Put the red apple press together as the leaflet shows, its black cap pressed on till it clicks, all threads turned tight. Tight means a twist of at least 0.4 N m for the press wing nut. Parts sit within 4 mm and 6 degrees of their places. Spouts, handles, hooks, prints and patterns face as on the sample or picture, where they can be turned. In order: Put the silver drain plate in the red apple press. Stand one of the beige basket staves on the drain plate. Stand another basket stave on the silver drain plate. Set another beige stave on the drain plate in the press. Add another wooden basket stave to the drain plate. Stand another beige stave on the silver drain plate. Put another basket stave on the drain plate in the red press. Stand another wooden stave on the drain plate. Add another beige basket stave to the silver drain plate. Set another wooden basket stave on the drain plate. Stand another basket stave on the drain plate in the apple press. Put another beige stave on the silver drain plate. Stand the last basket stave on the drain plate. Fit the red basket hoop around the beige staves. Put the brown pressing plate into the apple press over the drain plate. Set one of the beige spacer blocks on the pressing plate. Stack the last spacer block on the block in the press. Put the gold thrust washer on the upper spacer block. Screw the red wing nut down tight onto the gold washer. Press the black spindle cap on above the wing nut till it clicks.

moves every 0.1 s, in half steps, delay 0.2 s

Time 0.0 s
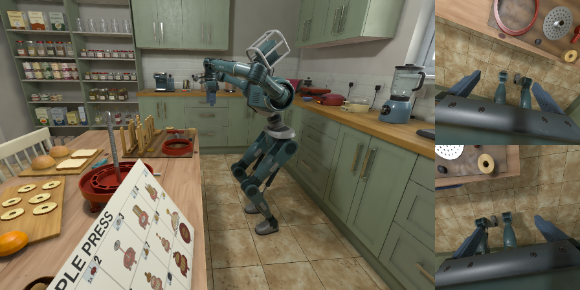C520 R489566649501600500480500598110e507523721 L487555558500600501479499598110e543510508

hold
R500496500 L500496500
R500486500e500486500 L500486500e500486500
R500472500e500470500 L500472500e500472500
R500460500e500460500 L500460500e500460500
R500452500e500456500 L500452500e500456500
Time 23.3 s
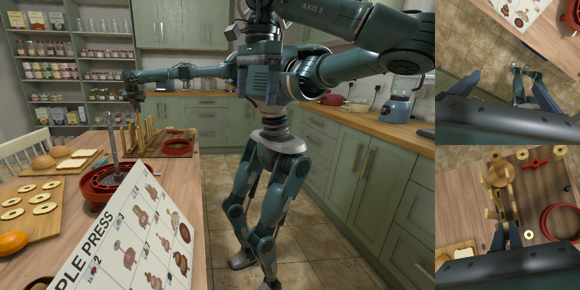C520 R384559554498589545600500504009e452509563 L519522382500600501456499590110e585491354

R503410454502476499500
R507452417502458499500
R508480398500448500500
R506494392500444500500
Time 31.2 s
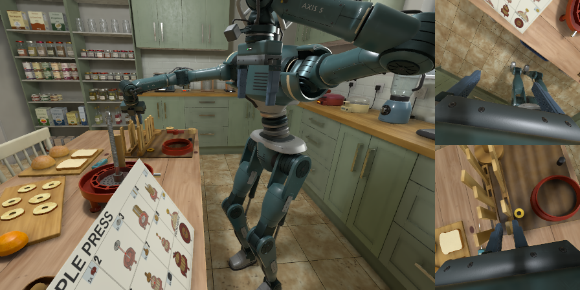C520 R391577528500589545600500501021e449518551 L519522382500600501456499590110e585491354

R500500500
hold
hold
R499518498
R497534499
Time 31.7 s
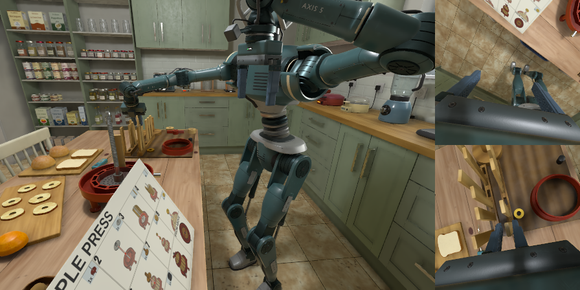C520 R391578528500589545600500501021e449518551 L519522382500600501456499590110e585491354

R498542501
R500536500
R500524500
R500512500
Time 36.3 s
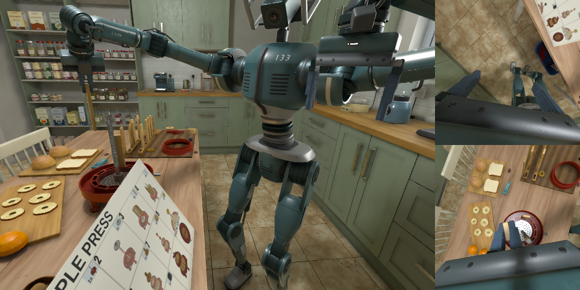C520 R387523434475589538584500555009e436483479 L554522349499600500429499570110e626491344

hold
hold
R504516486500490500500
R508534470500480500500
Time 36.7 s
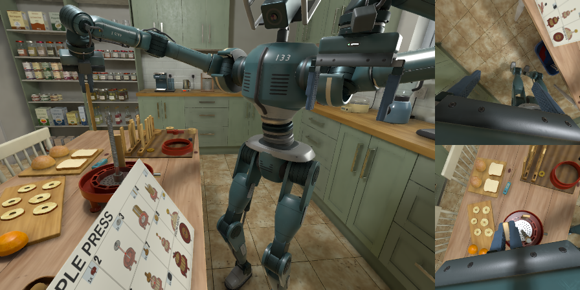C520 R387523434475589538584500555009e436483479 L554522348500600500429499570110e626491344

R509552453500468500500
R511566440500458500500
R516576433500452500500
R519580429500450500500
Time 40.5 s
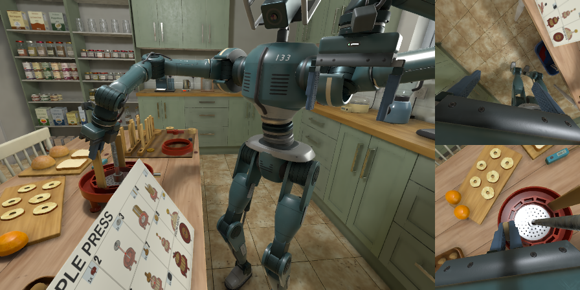C520 R395573410457589513527499596009e433503474 L554522348499600500429499570110e626491344

hold
hold
R500502500500500500512
hold
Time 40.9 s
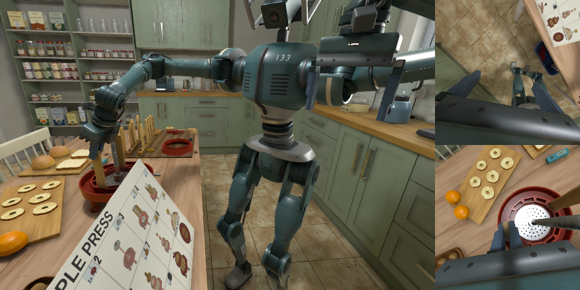C520 R395573410457589513527499596009e433503474 L554522348499600500429499570110e626491344

hold
hold
R500486500
R500462500
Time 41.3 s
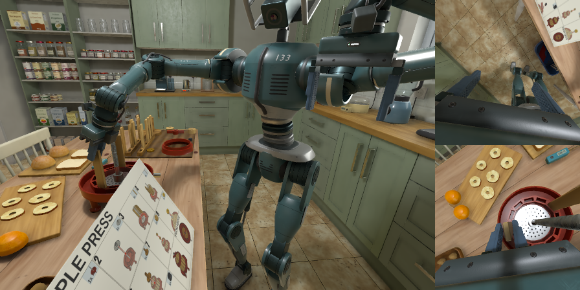C520 R395574410457589513527499596021e433503474 L554522348500600500428499570110e626491344

R498432504
R493410511500504500500
R478404534500512500500
R461412564500522500500e499460547
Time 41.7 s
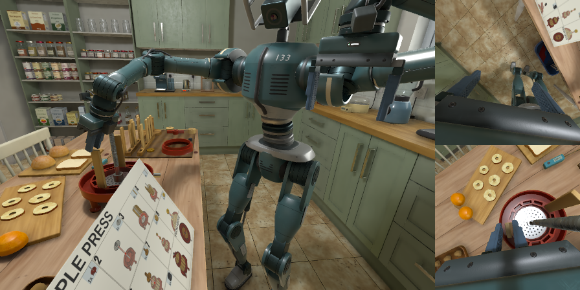C520 R394561411457589513528500596021e433498476 L554522348499600500428499570110e626491344

R447438591498530501500e497470555
R442476610500536500500
R442506619502538499500
R444520618500538500500
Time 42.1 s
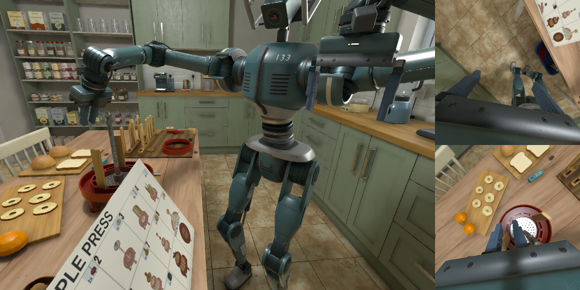C520 R384547429461590521547500588021e432492488 L554522348499600500429499570110e626491344

R448526621501540502500
R454530620501538502500
R462534622500538500500
R470538624500538500500
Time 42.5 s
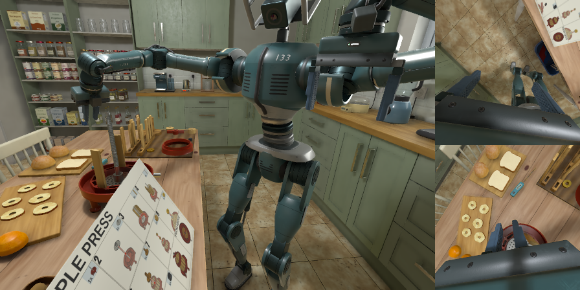C520 R373553455468589531570500571021e432496500 L554522348499600500429499570110e626491344

R479540626501540502500
R486540626501538502500
R493540627500538500500
R499538628500538500500
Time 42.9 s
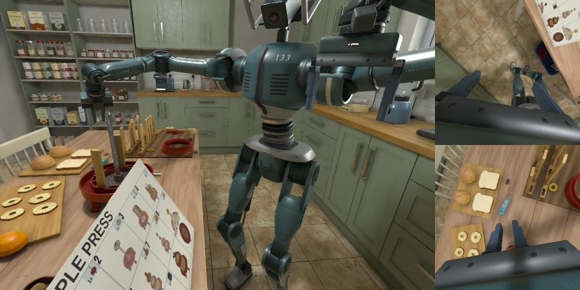C520 R368561482478589539588500548021e434501512 L554522348499600500428499570110e626491344

R505538627500538500500
R508538625502536499500
R509538615502534499500
R510538596500528500500
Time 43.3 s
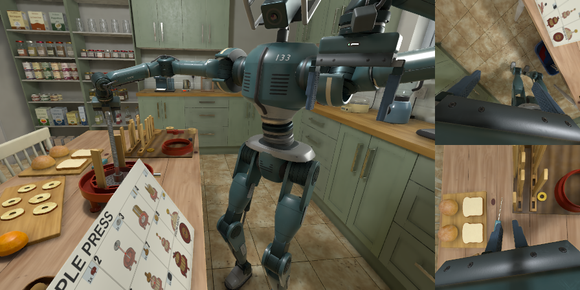C520 R369569509490589544598500522021e437505523 L554522348499600500428499570110e626491344

R507536568500520500500
R503530533500510500500
R501518509
hold
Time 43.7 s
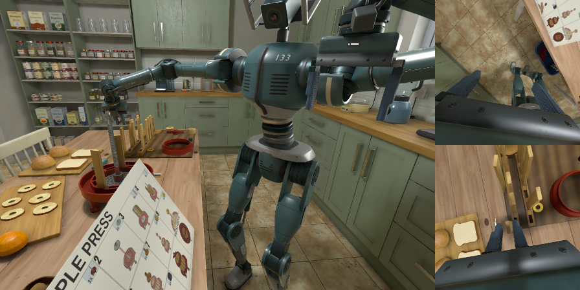C520 R370577524498589545600500506021e439507526 L554522348499600500428499570110e626491344

hold
R500500500
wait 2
R499518498e496498493
R499534498500498500500e492502486
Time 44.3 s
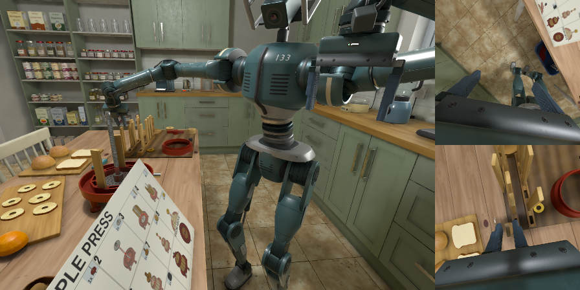C520 R370578524497589545600500506021e439507526 L554522348500600500428499570110e626491344

R499538498
R500534500
R500524500
R500512500
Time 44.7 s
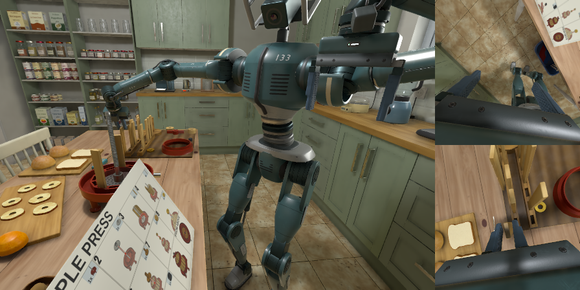C520 R370584524497589545600500507021e438509523 L554522348500600500429499570110e626491344

R500504500
hold
R500500500500500500478
hold
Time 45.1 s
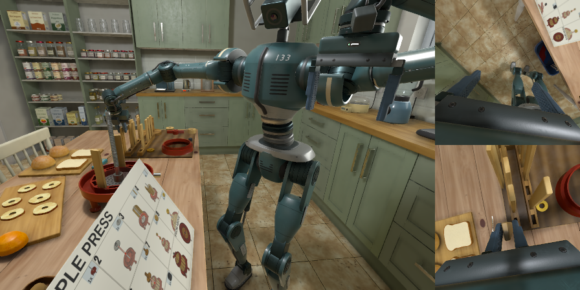C520 R370587524497589545600500507021e437509523 L554522348499600500428499570110e626491344

hold
hold
hold
hold
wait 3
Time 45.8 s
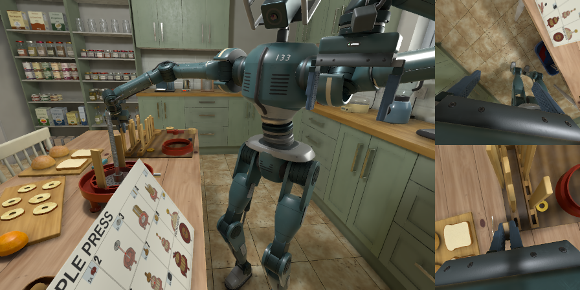C520 R370587524497589545600500507009e437509523 L554522348499600500429499570110e626491344

hold
R499474498
R498448497
R502426487500498500500
R503418470500494500500
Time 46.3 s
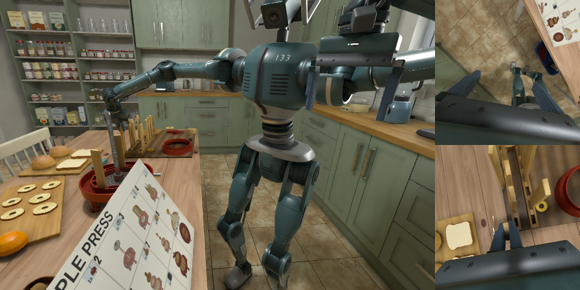C520 R370582524497589545600500507009e438508524 L554522348500600500428499570110e626491344

R507426429500488500500
R512440393500482500500
R512446375503478501500
R512448375502478499500
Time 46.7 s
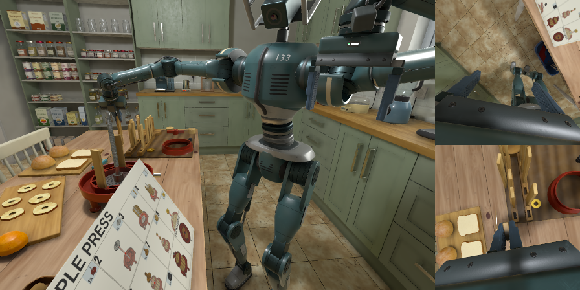C520 R372566510493589544599500516009e438503525 L554522348500600500428499570110e626491344

R513450372500478500500e480472442
R515452375500478500500
R514450374500478500500
R514448374499478498500
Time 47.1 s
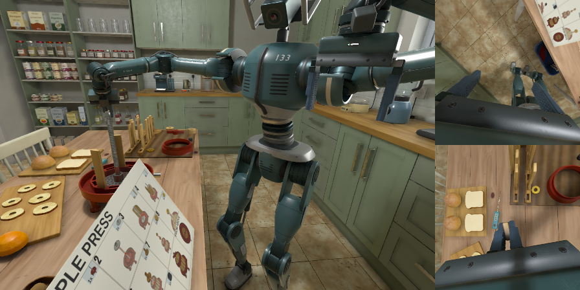C520 R375555483485589543595500533009e434498513 L554522348500600500429499570110e626491344

R512450375500478500500
R512450375500478500500
R513448372500478500500
R513448372500478500500
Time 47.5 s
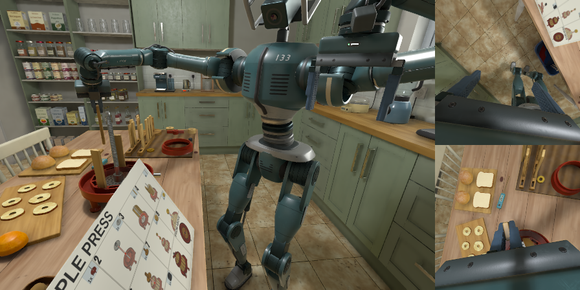C520 R378544455479589540588499548009e432493495 L554522348500600500429499570110e626491344

R513450372500476500500
R512454375499476503500
R514474381499478503500
R518508397500482500500
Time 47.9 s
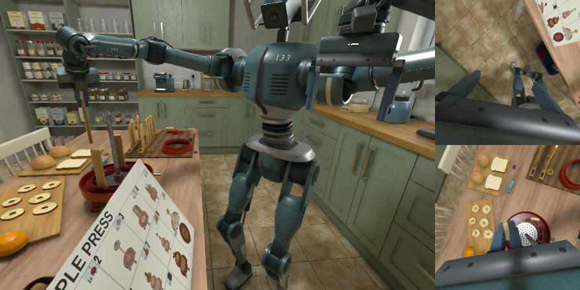C520 R381533428472589536578500562009e435489472 L554522348500600500428499570110e626491344

R517564442500488500500
R514610487
R511620515
R513604514
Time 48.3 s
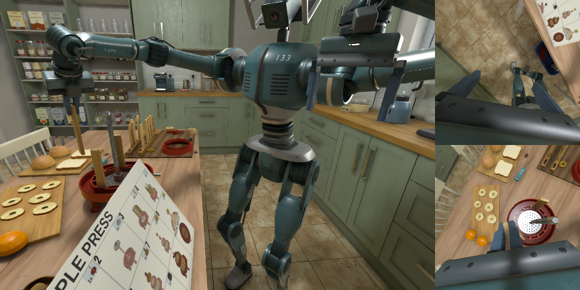C520 R385544414468589533572500569009e438495462 L554522348499600500429499570110e626491344

R511570507
R506540506
R502516503
hold
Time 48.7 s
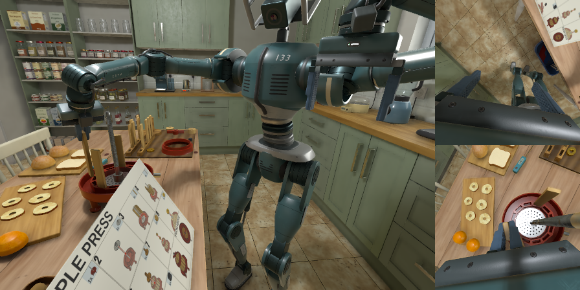C520 R386561416468589533573500569009e436501465 L554522348499600500428499570110e626491344

hold
hold
R500500500
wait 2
R500502500
R500506500499500498500e501496497
R502510499
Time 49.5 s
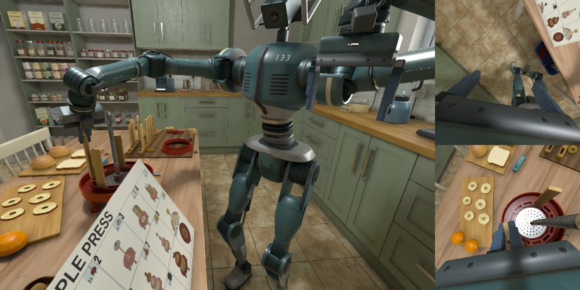C520 R386561416469589533573500569009e436502465 L554522348500600500428499570110e626491344

R503510501
R503512501
R501512502
R500512500
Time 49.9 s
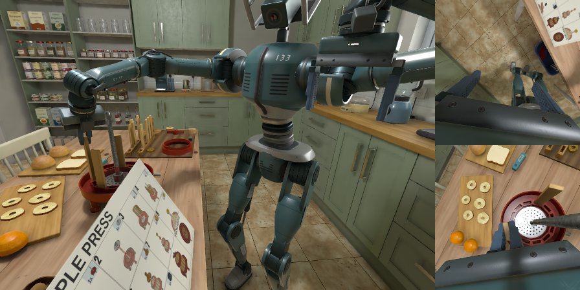C520 R387564416469589533573500569009e436502465 L554522348500600500428499570110e626491344

R500512500501498497500
R502510499
R502510499500500500500
R500510500
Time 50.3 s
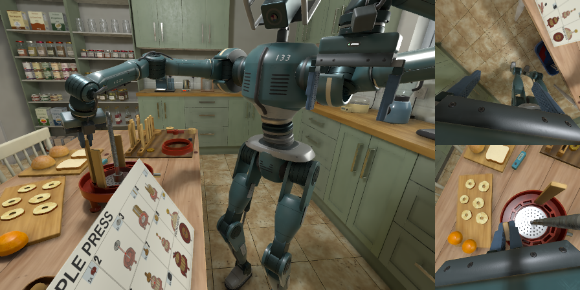C520 R387566416470590533572499569009e436503465 L554522348499600500428499570110e626491344

R501512502
R500512500
R500512500
R500510500
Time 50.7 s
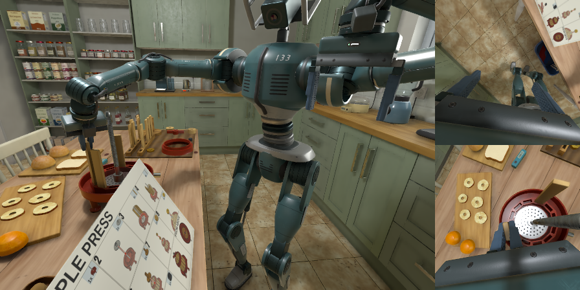C520 R387569416470589533572499569009e436504464 L554522348499600500429499570110e626491344

R500510500
R500512500
R500512500
R500510500
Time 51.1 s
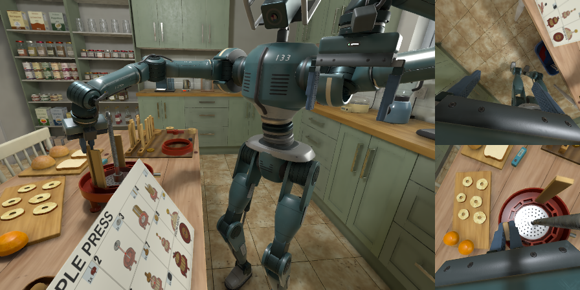C520 R387571416470589533572499569009e436506464 L554522348499600500429499570110e626491344

R500510500
R500508500
hold
hold
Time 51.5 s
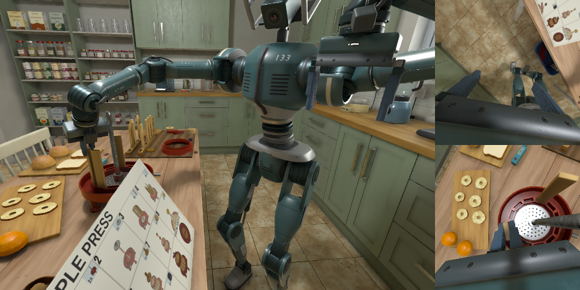C520 R387573416470589533572499569009e436507464 L554522348499600500429499570110e626491344

R500502500500500500512
hold
hold
hold
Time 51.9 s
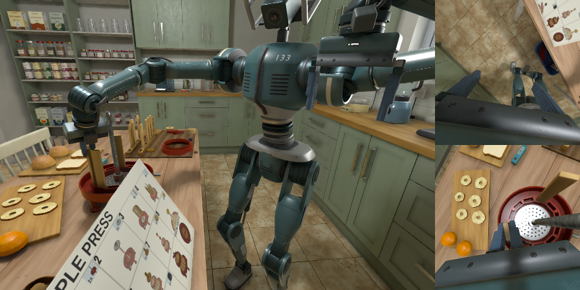C520 R387574416470589533572499569020e436507464 L554522348499600500429499570110e626491344

R500488500
R500466500
R499440503
R498422508500502500500
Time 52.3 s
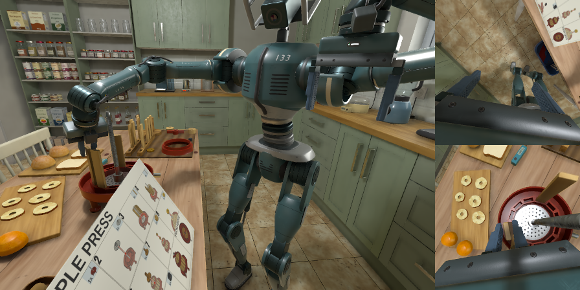C520 R387570416470589533572499569021e436505464 L554522348500600500428499570110e626491344

R495414526500510500500
R489416557500520500500
R486426575500524500500
R487440573500522500500
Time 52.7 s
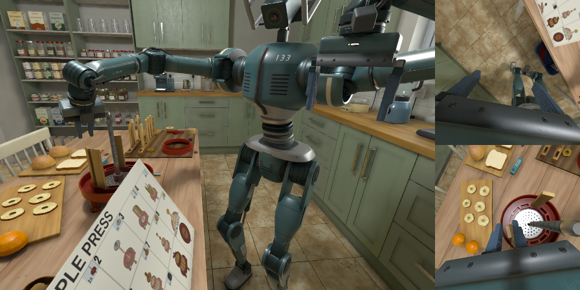C520 R386553422472589535577499564021e434497470 L554522348499600500428499570110e626491344

R490456554501516502500
R493474532501510502500
R496486516500506500500
hold
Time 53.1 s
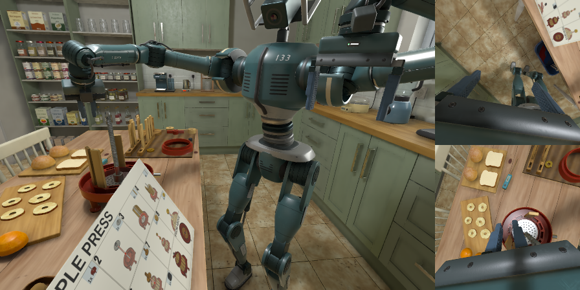C520 R384543434476589538584500554021e433492479 L554522348499600500428499570110e626491344

hold
hold
B499499499
B496496490
B491489475
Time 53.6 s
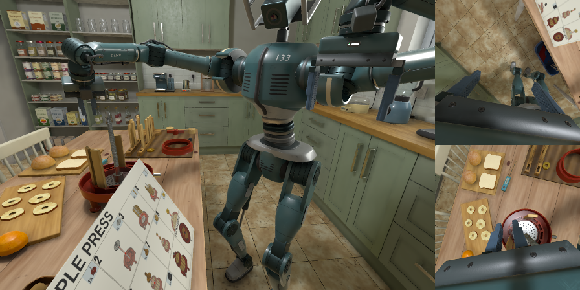C520 R383542435476589538585500553021e433492480 L554522348499600500429499570110e626491344

B484482458
B478476444
B475473436
B474472434
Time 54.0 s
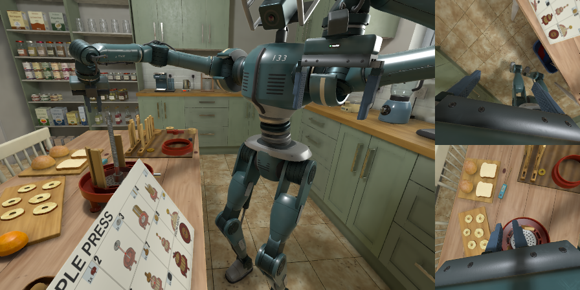C520 R381543458480589540589500545021e436492503 L544522356500600501435499576110e612491346

B475474437
B479478445
B484483458
B491490475
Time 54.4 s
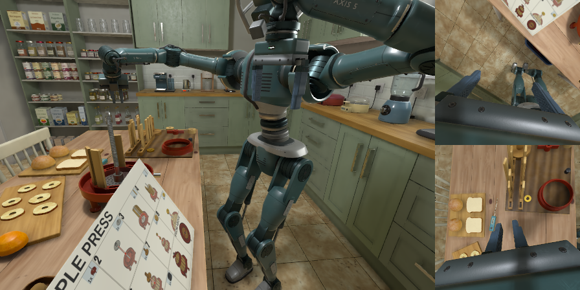C520 R384543508488590543596500527021e446492541 L524522377500600500451500587110e589491354

hold
hold
hold
hold
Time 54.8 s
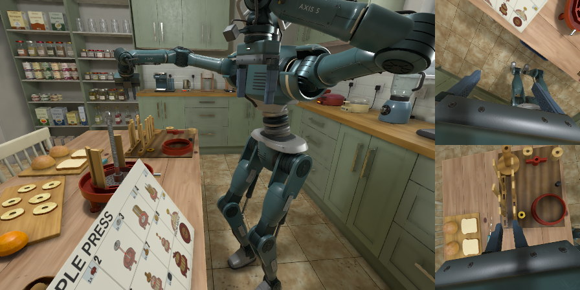C520 R387543524491590543598500521021e449492549 L519522385500600500456500590110e584491356

hold
hold
hold
hold
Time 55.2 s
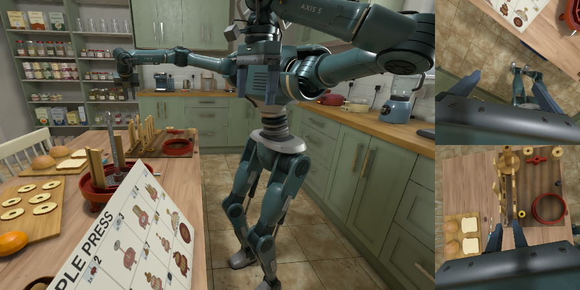C520 R387542523491589544598500521021e449492549 L519522384500600500456499590110e585491356

hold
R502520511500504500500
R505542525500508500500
R507566540500512500500
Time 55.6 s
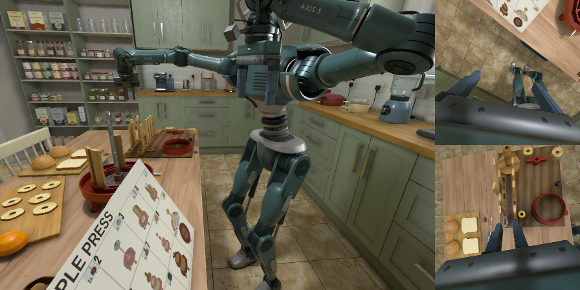C520 R387544524491589544598500520021e449493549 L519522384500600501456499590110e585491356

R508582549500516500500
R509596555500518500500
R510598557500518500500
R508586549500514500500
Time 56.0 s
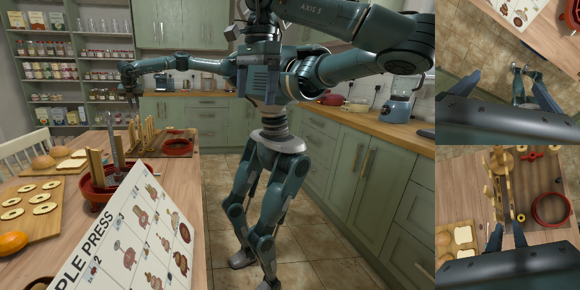C520 R389561534496589545600500509021e450500555 L519522384500600501456499590110e585491356

R506570534500510500500
R503546517500506500500
R501528506
R500512500
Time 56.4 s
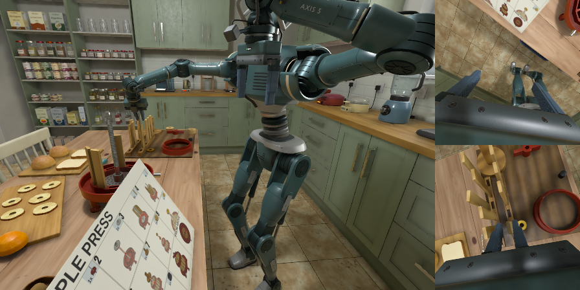C520 R390576542500589546600500501021e450507558 L519522384500600501456499590110e585491356

hold
hold
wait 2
R500518500500502500500
R499534498
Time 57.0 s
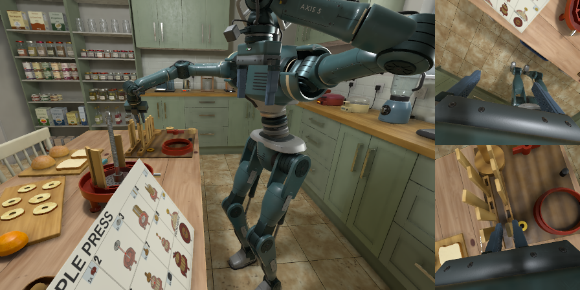C520 R390578542500589545600500501021e450508558 L519522384500600501456499590110e585491356

R501540497500502500500
R500534500
R500524500
R500512500
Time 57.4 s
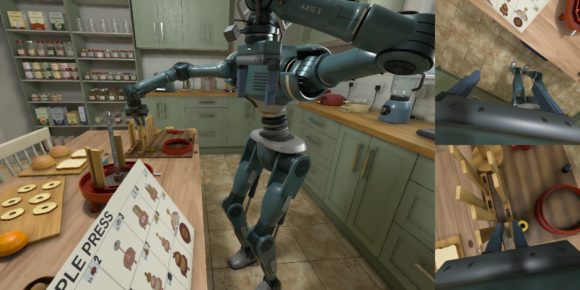C520 R390584542501589546600500499021e449511555 L519522384500600501456499590110e585491356

hold
R500502500
R500500500500500500478
R500500500
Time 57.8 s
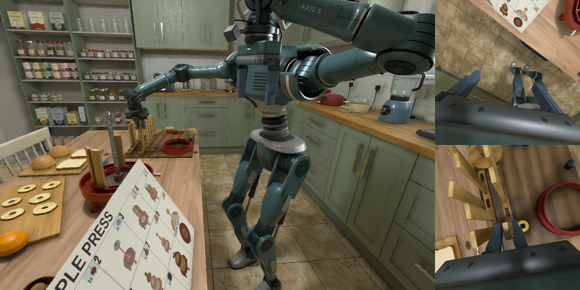C520 R390587542500589546600500499021e449512555 L519522384500600501456499590110e585491356

hold
hold
hold
hold
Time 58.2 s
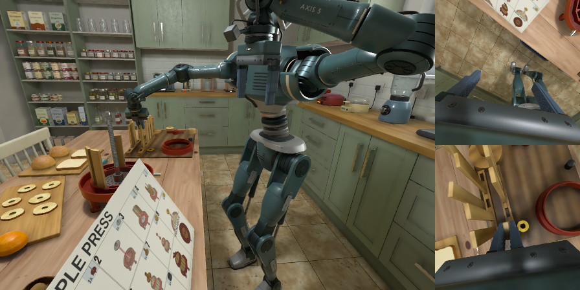C520 R390587542501589545600500499009e449512555 L519522384500600501456499590110e585491356

R500476500
R500452500
R499432494500494500500
R498430485500484500500
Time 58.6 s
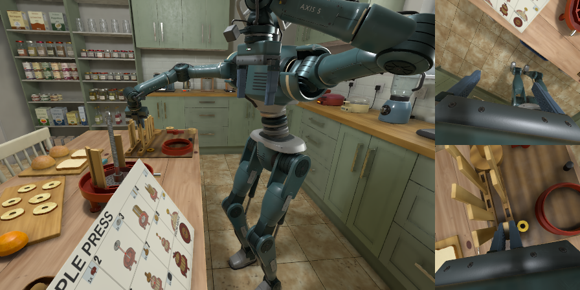C520 R390580542500589545600500500009e450510556 L519522384500600501456499590110e585491356

R495450468500468500500
R493478453500454500500
R494496446500446500500
R495500445500444500500e499488498
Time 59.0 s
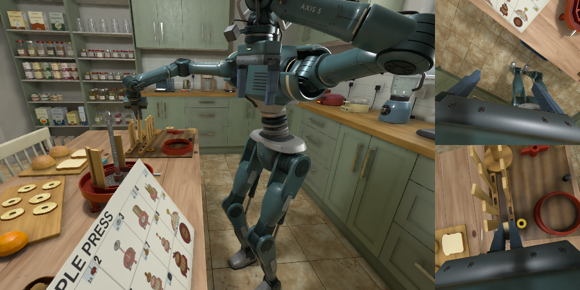C520 R389571534488589544597500526009e450504558 L519522384500600501456499590110e585491356

R494498443500444500500e501484497
R494496443500444500500e500492500
R495498445500444500500e502494503
R494500446500446500500e500496500
